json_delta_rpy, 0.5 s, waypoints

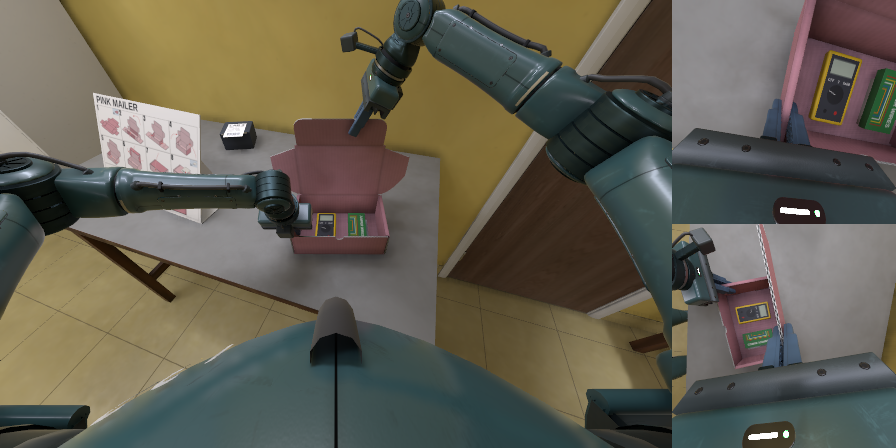R 607 -42 1111, 15 42 -90, 99 -1 17, 2. L 489 109 896, 37 0 -93, 0 -100 0, 9. Base. Head 0 48. Camera 108 0 1342, 67 0 -74, 0 -100 0

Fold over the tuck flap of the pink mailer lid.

{"right": {"position": {"x": -23.9, "y": -1.3, "z": -7.5}, "rotation": {"roll": -0.4, "pitch": -25.0, "yaw": -0.6}, "grip": 0.00}, "left": {"position": {"x": -0.5, "y": 0.1, "z": 0.5}, "rotation": {"roll": 0.0, "pitch": 0.0, "yaw": -0.1}, "grip": 0.00}, "base": {"forward": 0.1, "left": 0.2, "turn_left": 0.0}}
